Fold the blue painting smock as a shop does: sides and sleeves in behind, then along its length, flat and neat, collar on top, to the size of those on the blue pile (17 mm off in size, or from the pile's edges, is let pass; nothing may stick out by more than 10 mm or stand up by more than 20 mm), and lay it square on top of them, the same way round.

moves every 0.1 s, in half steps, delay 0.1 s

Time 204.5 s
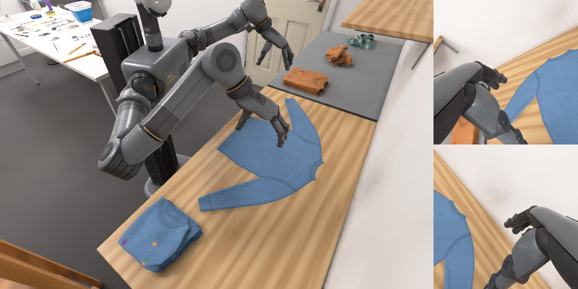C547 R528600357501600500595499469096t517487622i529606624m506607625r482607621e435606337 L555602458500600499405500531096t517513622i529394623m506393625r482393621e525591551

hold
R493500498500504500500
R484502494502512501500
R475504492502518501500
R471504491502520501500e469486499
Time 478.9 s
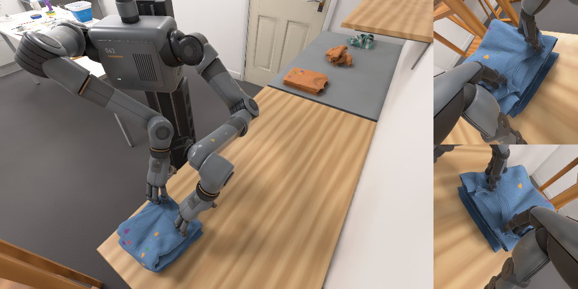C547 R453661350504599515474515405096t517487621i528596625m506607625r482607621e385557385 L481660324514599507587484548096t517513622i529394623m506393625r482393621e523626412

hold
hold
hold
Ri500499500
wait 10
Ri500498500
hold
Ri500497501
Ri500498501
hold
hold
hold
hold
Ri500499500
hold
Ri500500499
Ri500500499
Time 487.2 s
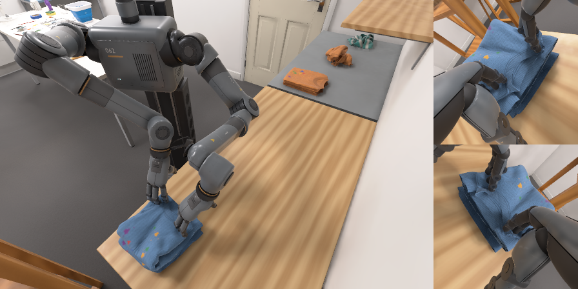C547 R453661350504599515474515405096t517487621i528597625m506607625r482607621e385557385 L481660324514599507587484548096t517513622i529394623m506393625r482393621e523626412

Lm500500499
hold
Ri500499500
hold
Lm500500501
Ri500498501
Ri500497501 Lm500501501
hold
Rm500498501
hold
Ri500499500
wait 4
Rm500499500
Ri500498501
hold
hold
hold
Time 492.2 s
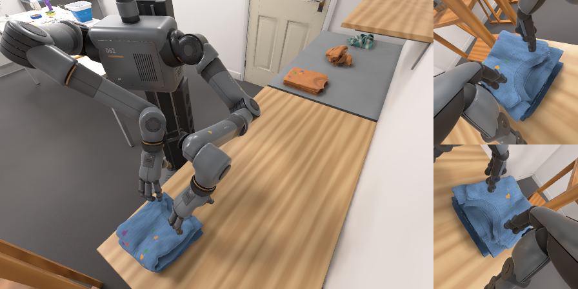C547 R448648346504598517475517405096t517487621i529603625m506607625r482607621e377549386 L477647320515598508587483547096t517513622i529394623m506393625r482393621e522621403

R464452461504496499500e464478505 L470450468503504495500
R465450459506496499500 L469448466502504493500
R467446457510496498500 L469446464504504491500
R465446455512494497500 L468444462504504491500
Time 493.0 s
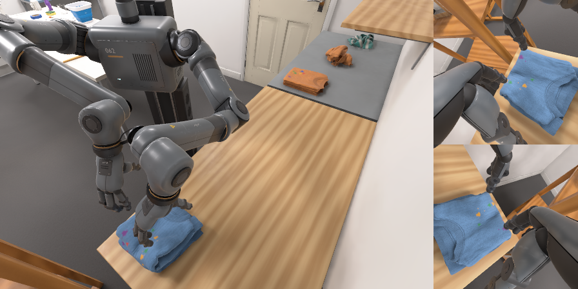C547 R434626329505596529482530406096t517487621i529603625m506607625r482607621e364545387 L465625305528595512587470539096t517513622i529394623m506393625r482393621e508606380

R473454463510496498500 L475458465504506491500
R478458468510496500500e504500501 L478464468502504491500
R483466473508496500500 L481468472501504494500
R490478484504498499500 L488480484
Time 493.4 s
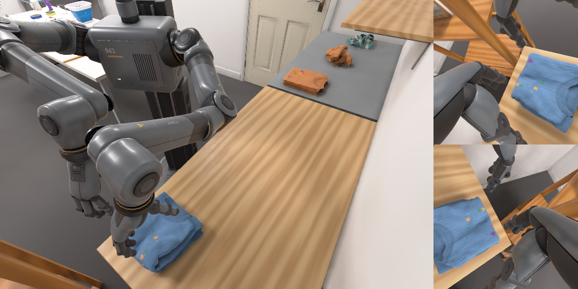C547 R428616321506593537486537408096t517487621i529603625m506607625r482607621e363546387 L460616297535593515586462535096t517513622i529394623m506393625r482393621e497595372

R497492495 L497492495500500498500
hold
hold
hold
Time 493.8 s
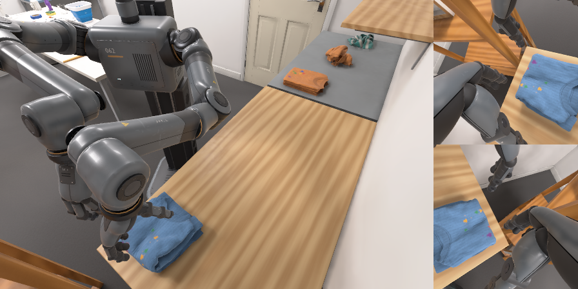C547 R427613319506592539487539409096t517487621i529603625m506607625r482607621e363546387 L458613295537592515585461534096t517513622i529394623m506393625r482393621e494591370

hold
hold
hold
hold
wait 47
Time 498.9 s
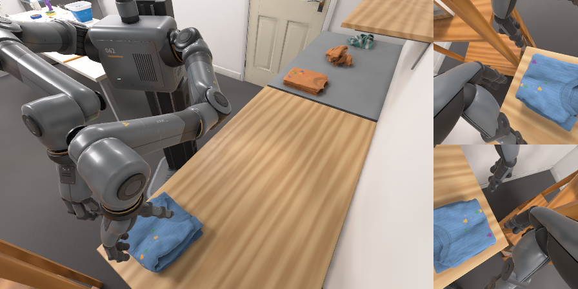C547 R427613319506592539487539409096t517487621i529605624m506607625r482607621e363546387 L458613295537592514585461534096t517513622i529394623m506393625r482393621e494591370

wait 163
R505512505496502501500 L503514505499498504500
R508528508492504502500 L507528511496496509500
R511538512488506503500 L510536514495494512500
R513542513486508503500 L512540516495492512500
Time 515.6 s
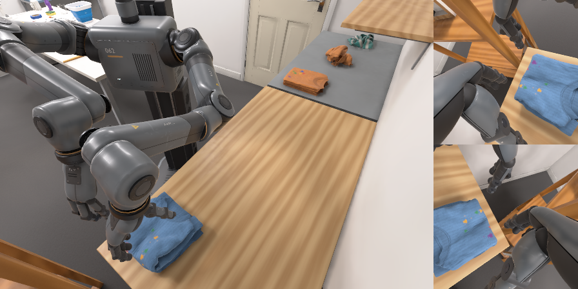C547 R428619320505594533484534407096t517487621i529605624m506607625r482607621e363546387 L459618297531594513586466538096t517513622i529394623m506393625r482393621e498597373

R514544515486508503500e509494502 L510546514495490514500
R510550514484510504500 L507552513493490514500
R509552510482510502500 L507554513493490514500
R506552509484508502500 L506552509493492514500
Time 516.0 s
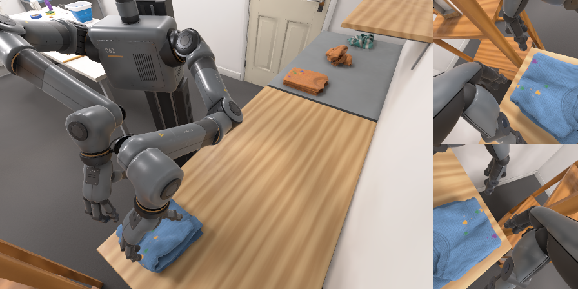C547 R431629322505598522476522405096t517487621i529605624m506607625r482607621e365546387 L461630300520597510586477546096t517513622i529394623m506393625r482393621e505608380

R503554505488506503500 L503552505495494512500
R500554502492504502500e517516494 L500552502498496509500
R500550500496502501500 L500550500499498504500
R500546500 L500548500
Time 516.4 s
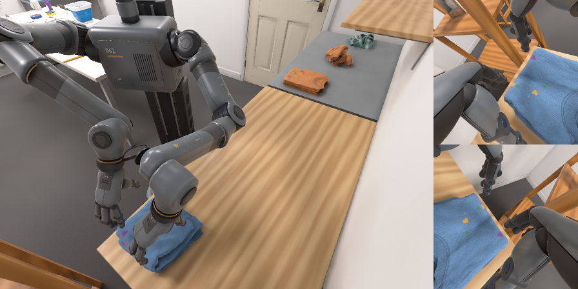C547 R431640322504599515473516405096t517487621i529605624m506607624r482607621e367548386 L461640300513599508586484549096t517513622i529394623m506393625r482393621e507613384

R498540500 L500540500
R498532500 L498534500
R498524500 L498524500
R500516500 L500516500
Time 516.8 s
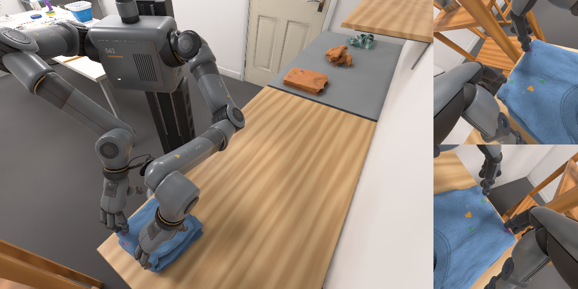C547 R431648322504599515473516405096t517487621i529605624m506607625r482607621e369553384 L461648300513599508586484549096t517513622i529394623m506393625r482393621e507617386

R500516500 L500516500
R500520502 L500520502
R500520500 L500522502
R500520500 L500522500
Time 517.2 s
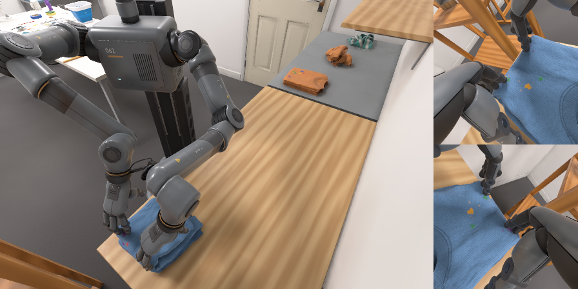C547 R431652323504599515473516405096t517487621i529605624m506607624r482607621e369556384 L461652300514599508586484549096t517513622i529394623m506393625r482393621e507618387

R500520500e508508498 L500520500
R500520500 L498518500
R500518502 L498516500
R499516502 L500514500
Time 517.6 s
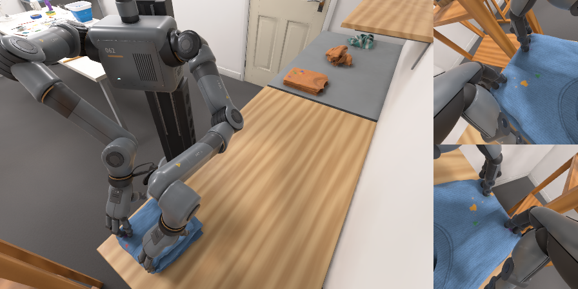C547 R431657322504599515473516405096t517487621i529605624m506607624r482607621e371558383 L461657300513599508586484549096t517513622i529394623m506393625r482393621e506619388

R500508500 L500510500
hold
R500502500
hold
hold
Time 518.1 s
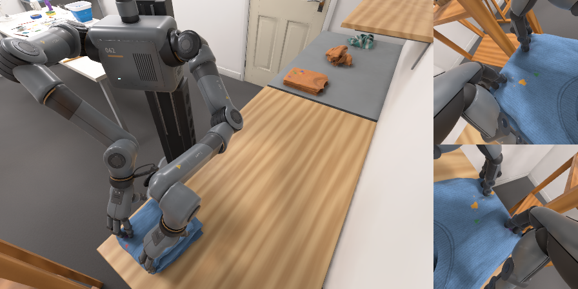C547 R431658322504599515473515405096t517487621i529605624m506607624r482607621e371560383 L461658300513599508586485549096t517513622i529394623m506393625r482393621e506620388

Ri500502499
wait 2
Ri500503499m500500501 Lm500501500
hold
Ri500503499
Ri500502499
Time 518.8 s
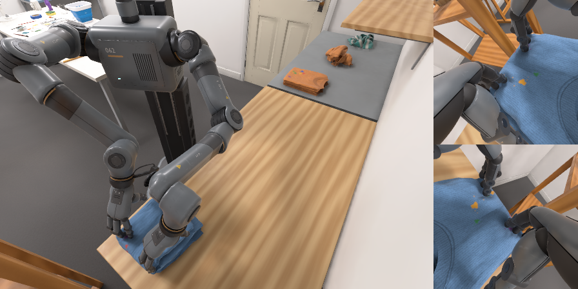C547 R431658322504599515473515405096t517487621i529607623m506608625r482607621e371560383 L461658300513599508586485549096t517513622i529394623m506393624r482393621e506620388

hold
Rm500499500
Ri500502499
Lm500499500
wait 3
Ri500504498
hold
Rm500500499
Lm500500501
hold
hold
Ri500505498
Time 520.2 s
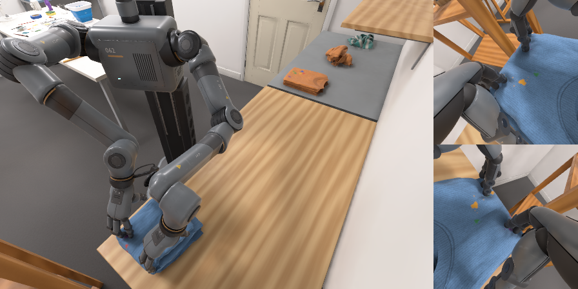C547 R431658322504599515473515405096t517487621i529605624m506607624r482607621e371560383 L461658300513599508586485549096t517513622i529394623m506393625r482393621e506620388

Rm500499501
hold
Rm500499501 Lm500500499
hold
Ri500502499
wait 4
Ri500503498m500499501
Lm500500501
Ri500504498
hold
Rm500499500
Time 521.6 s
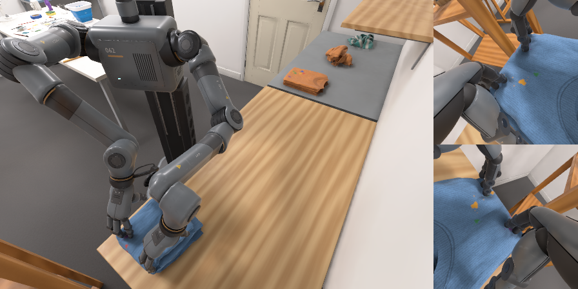C547 R431658322504599515473515405096t517487621i529607623m506607625r482607621e371560383 L461658300513599508586485549096t517513622i529394623m506393625r482393621e506620388

Ri501505497
hold
Ri501506497
hold
hold
Lm500500499
hold
hold
hold
Ri501505497
Rm500500499
Lm500501501
hold
hold
Rm500499501
hold
hold
Ri500504498 Li500499500
Lm500499500
hold
Rm500498501
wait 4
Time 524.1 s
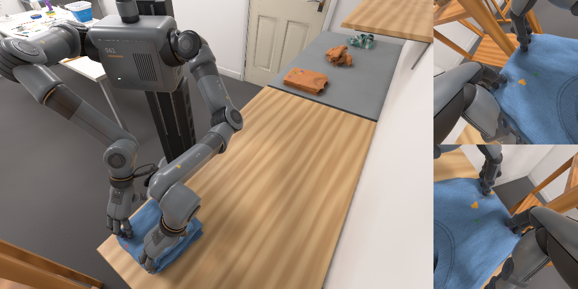C547 R431658322504599515473515405096t517487621i529608623m506607625r482607621e371560383 L461658300513599508586485549096t517513622i529395624m506393625r482393621e506620388

hold
Rm500499500 Li500498499
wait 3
Li500496498
hold
Lm500501500
Li500495498
hold
hold
R500504500 Lm500499500
R500506500 L500504500
R500506500 L500506500
R500508500m500500501 L500508500
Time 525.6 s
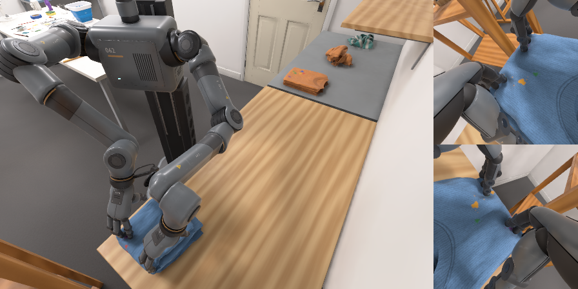C547 R431658322504599515473515405096t517487621i529608623m506607625r482607621e371560383 L461658300513599508586485549096t517513622i529393623m506393624r482393621e506620388

Ri500504498
hold
hold
Rm500499500 Li500498499
Lm500501501
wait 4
Rm500500499
hold
Li500497498m500500499
Rm500500501
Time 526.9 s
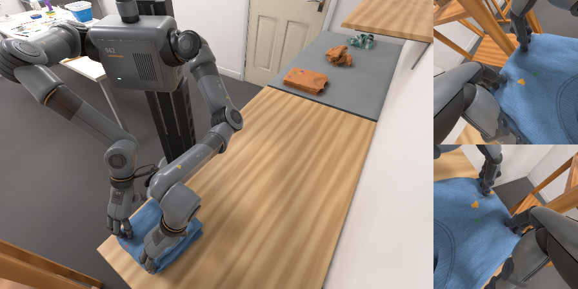C547 R431659322504599514473515405096t517487621i529608623m506607624r482607621e371560383 L461659300513599507586485549096t517513622i529395624m506393624r482393621e506620389

R500498500 L500498500i500496498
R500486500 L500486500i501495497
R500478500 L502478500
R500474500i500503498 L500474500i500496498m500499501
R500474502i500499500 L500472500i500499499
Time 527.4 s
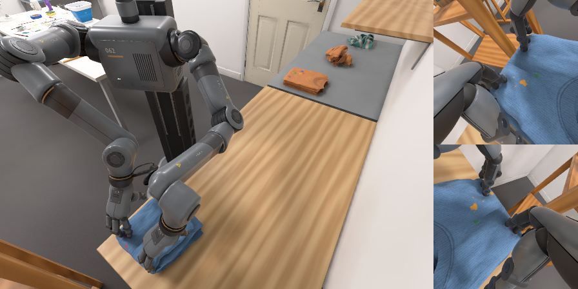C547 R431656322504599515473515405096t517487621i529608623m506607625r482607621e370559383 L461656300513599508586485549096t517513622i529394623m506393624r482393621e506619388

R500474502 L500472500
R500474498e499482504 L500472500i500499500m500501500
R500474498i500502499e501478506 L500474498
R498472499502500500500 L500472498501502498500
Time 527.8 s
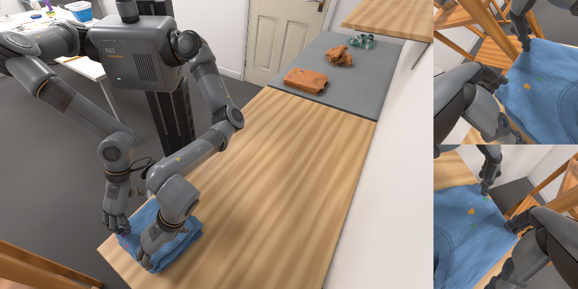C547 R431649322504599515473516405096t517487621i529603625m506607625r482607621e369554384 L461649300513599508586484549096t517513622i529396624m506393625r482393621e507617387

R495466497506498499500 L497466497503504495500
R495460495508496498500 L494460493502504493500
R494454493510494498500 L494454493504504491500
R492450492512492497500 L494448491505506488500
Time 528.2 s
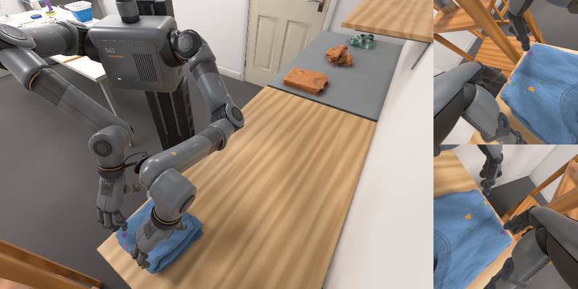C547 R431641322505598520475520405096t517487621i529602625m506607625r482607621e366551385 L460642299518598509586480547096t517513622i529394624m506393625r482393621e505612382

R492446492512494497500 L494446491505508488500
R492442492512494497500 L492444492505508488500
R492442492514492499500e495486505 L494442491505506488500
R492444492514492499500e499488504 L494444491505506488500
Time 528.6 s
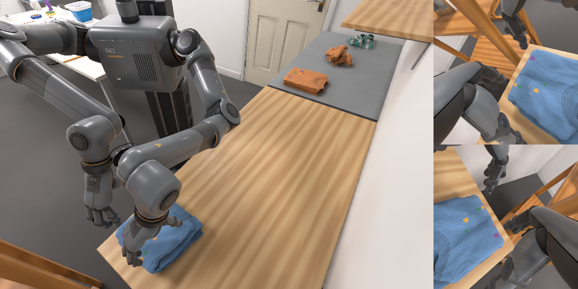C547 R429631320506596527480528406096t517487621i529602625m506607625r482607621e364549386 L459631297526596512587472541096t517513622i529394624m506393625r482393621e501605377

R494448491512494497500e499492504 L494446491506506490500
R494454493510494498500 L496452493504506491500
R495460495508494498500 L496460493502506491500
R497472497506496499500 L497474497503504495500
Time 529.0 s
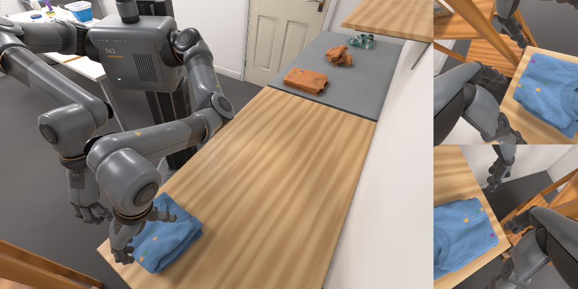C547 R427618319506593537486537408096t517487621i529602625m506607625r482607621e363546387 L459618295535593514586463535096t517513622i529394624m506393625r482393621e495594371

L498488499
R500500500
hold
hold
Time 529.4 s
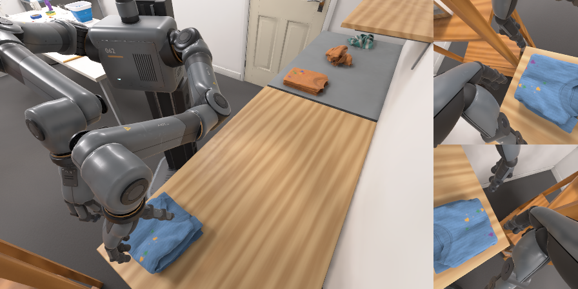C547 R427616319506592539487539409096t517487621i529602625m506607625r482607621e363547387 L458615295536592515586461534096t517513622i529394624m506393625r482393621e494593370

hold
hold
hold
hold
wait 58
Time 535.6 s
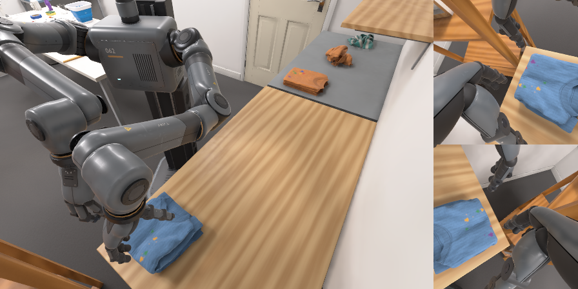C547 R427616319506592539487539409096t517487621i529603624m506607625r482607621e363547387 L458616295536592515586461534096t517513622i529394624m506393625r482393621e494593370

hold
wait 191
R483500508496496501500
R467502516492490500500
R456504521491486498500
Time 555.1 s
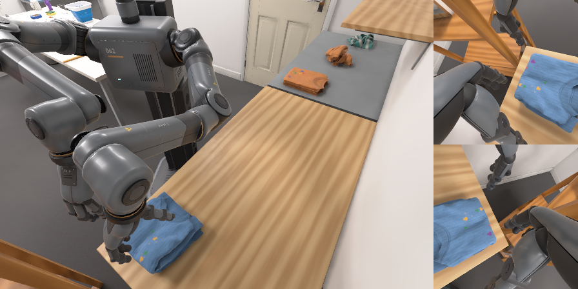C547 R424616320504593536491536407096t517487621i529604624m506607625r482607621e358545388 L459616295536592515586461534096t517513622i529394624m506393625r482393621e494593370

R450506522489484498500
R448510523488484501500e440482525 L498500500
R448514523488482501500e441482529
R450516522487480499500 L502500501
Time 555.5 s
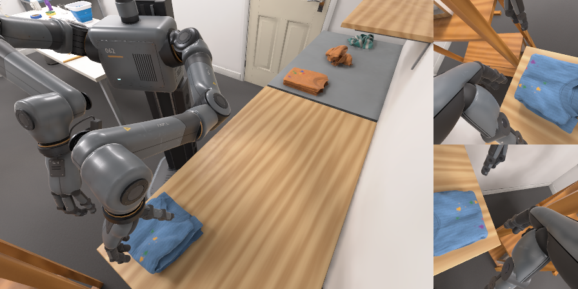C547 R412618325500596528503528404096t517487621i529604624m506607625r482607621e345541393 L458616295536592515586461534096t517513622i529394624m506393625r482393621e494593370

R449518520487480499500
R449522520487478499500
R451524520485478497500
R457526517485478497500
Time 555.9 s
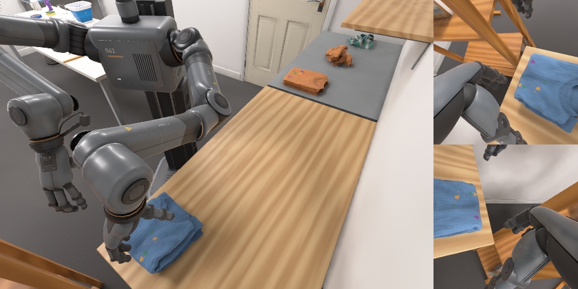C547 R401623329497599516519517403096t517487621i529604624m506607625r482607621e331542400 L458616295536592515586461534096t517513622i529394624m506393625r482393621e494593370

R460528514485478495500
R462534513486478493500e452520530 L500500500
R464538511486480491500e457526527
R465544506486480491500
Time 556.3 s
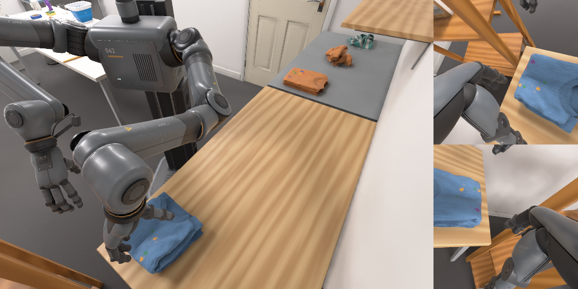C547 R393629331499600506534506406096t517487621i529604624m506607625r482607621e323545405 L458616295536592515586461534096t517513622i529394624m506393625r482393621e494593370

R466548504486480491500
R467550502486480491500
R471550501486480493500
R475550498486480493500
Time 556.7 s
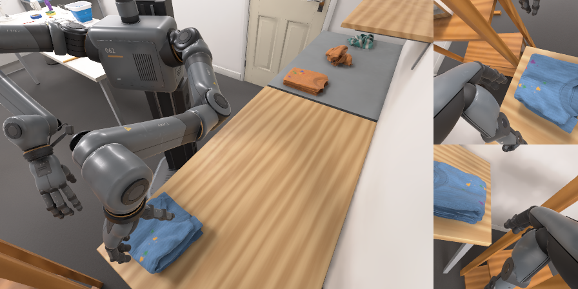C547 R386640331505600495548493413096t517487621i529604624m506607625r482607621e313555410 L458616295536592515586461534096t517513622i529394624m506393625r482393621e494593370

R478550495488482493500
R482550494490484492500
R484546494488486495500
R486542495490488494500
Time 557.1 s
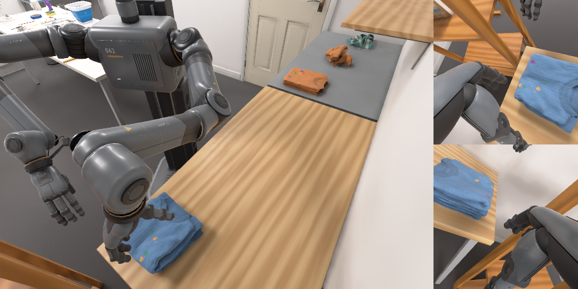C547 R382651330511599487559483421096t517487621i529604624m506607625r482607621e308566413 L458616295536592515586461534096t517513622i529394624m506393625r482393621e494593370

R490538494493488496500
R497522497495494497500
hold
hold
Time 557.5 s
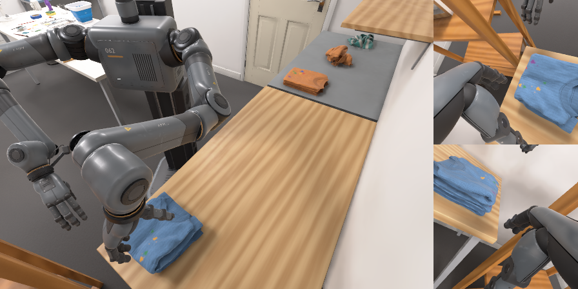C547 R380658329515597483564478426096t517487621i529604624m506607625r482607621e307576415 L458616295536592515586461534096t517513622i529394624m506393625r482393621e494593370

R500498500
hold
hold
hold
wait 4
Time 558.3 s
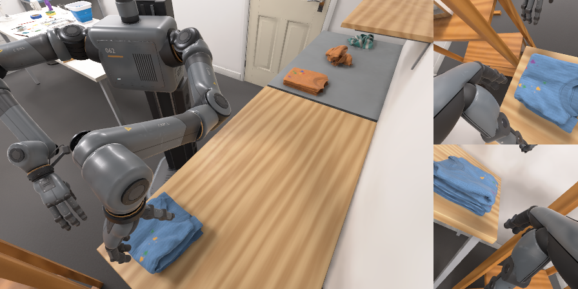C547 R380657329515597483563478426096t517487621i529604624m506607625r482607621e307576415 L458616295536592515586461534096t517513622i529394624m506393625r482393621e494593370

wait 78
Rt502501501i500503499
Rt523514503i501506498m500505499r500501500
Rt551544495i502522488m500518496r499510497
Rt558572477i503528482m500528490r498522490
Rt531587458i503528479m500535481r497528484
